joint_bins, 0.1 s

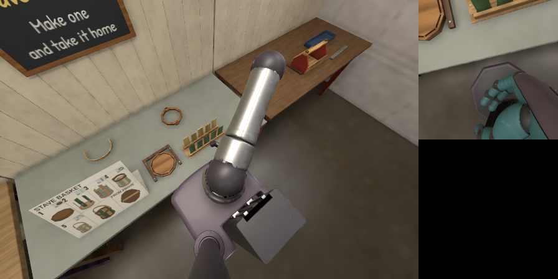R joints 62 69 2 130 84 14 -98, 170 -51 181, -35 76 -55, 56 -29 -77, 28, tips 15 25 124, 24 68 125, 6 68 125, -10 40 66, -21 39 59. Torso joints 967. Base. Camera -8 112 1033, 37 -29 -88, -61 -79 0

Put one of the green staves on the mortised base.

117 123 129 128 113 102 141 74 128 128 128 128 128 128 128 128 128 128 128 128 128 128 128 128 128 128 128
